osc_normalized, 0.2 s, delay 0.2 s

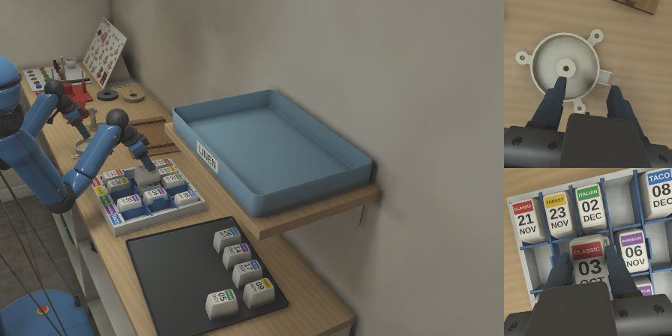R 531 -40 143, 43 -1 -90, -2 -100 0, 45. L 398 350 111, 39 0 -92, 0 -100 0, 55. Base. Camera 21 -1544 1141, 45 71 -54, 86 -51 6

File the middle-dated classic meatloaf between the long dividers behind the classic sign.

[0.004, 0.245, -0.008, 0.006, 0.001, 0.010, 0.10, 0.000, 0.000, 0.000, 0.000, 0.000, 0.000, -0.17, 0.000, 0.000, 0.000]
